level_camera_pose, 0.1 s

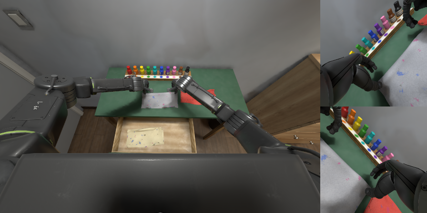R 96 632 460, 0 100 -1, -14 1 99, 34, tips 12 16 104, 20 63 105, 6 62 105, -9 34 55, -18 32 50. L -94 631 457, 0 100 0, -15 0 -99, 34, tips 12 -16 105, 20 -62 105, 6 -63 106, -8 -33 56, -18 -33 50. Base. Head 0 62. Camera 1492, 0 88 47, 100 0 0
R524658365500600499486501599034t500500500i500500500m500500500r500500500l500500500 L476658364500600500485500401034t500500500i500500500m500500500r500500500l500500500 B500500500 E500500

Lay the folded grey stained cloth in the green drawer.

R524664366500600500485500599033 L476664364500600500486500401034
